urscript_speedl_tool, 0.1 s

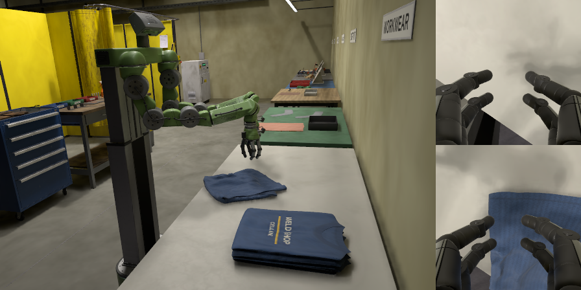R 146 538 1628, 0 100 0, 51 0 -86, 36, tips 18 -26 147, 18 26 147, -18 25 147, -18 -26 147. L 179 539 1907, 0 100 0, 43 0 -90, 44, tips 18 30 146, 18 -30 147, -18 -30 147, -18 30 146. Base. Camera 1448, -1 28 96, 100 5 0

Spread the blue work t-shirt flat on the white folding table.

speedl(in_tool([0.078, -0.049, 0.049, 0.04, 0.00, -0.22]), a=5) # right
rq_move(182) # right
set_thumb([0.000, 0.000, 0.000]) # right
set_index([0.000, 0.000, 0.000]) # right
set_middle([0.000, 0.000, 0.000]) # right
set_ring([0.000, 0.000, 0.000]) # right
speedl(in_tool([0.037, -0.050, -0.013, 0.00, 0.00, 0.00]), a=5) # left
rq_move(166) # left
set_thumb([0.000, 0.000, 0.000]) # left
set_index([0.000, 0.000, 0.000]) # left
set_middle([0.000, 0.000, 0.000]) # left
set_ring([0.000, 0.000, 0.000]) # left
set_base([0.000, 0.000, 0.00])
